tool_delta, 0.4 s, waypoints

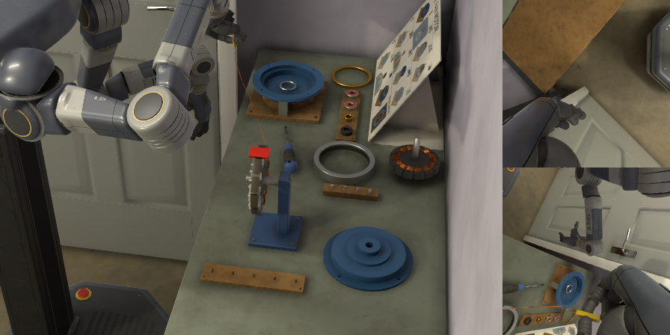R -28 883 1578, 67 69 28, -65 36 68, 0, tips 19 37 105, 19 53 108, 7 46 62, -10 43 56, -22 41 51. L -204 1340 1937, -67 68 31, -68 -73 12, 96, tips 15 12 123, 21 -106 124, 4 -106 125, -12 -107 122, -28 -104 102. Base. Camera 2082, 0 61 79, 100 0 0

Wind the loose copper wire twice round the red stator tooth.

R586538442495505490501t502510495i502490494m500500500r500500500l501500500 L500500500502500501500 B500500500
